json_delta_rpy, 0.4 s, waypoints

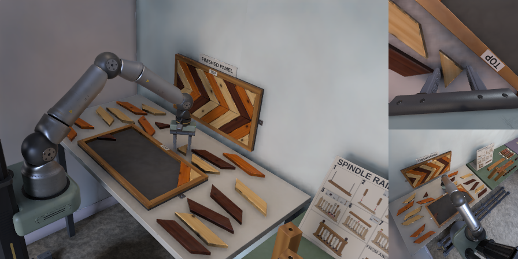R 633 -81 18, 0 0 -100, -68 73 0, 53. Base. Camera -322 -1102 888, 62 62 -49, 73 -68 6

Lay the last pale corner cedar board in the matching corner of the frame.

{"arm": {"position": {"x": 0.3, "y": -0.4, "z": -9.4}, "rotation": {"roll": 0.0, "pitch": -0.1, "yaw": 0.0}}}
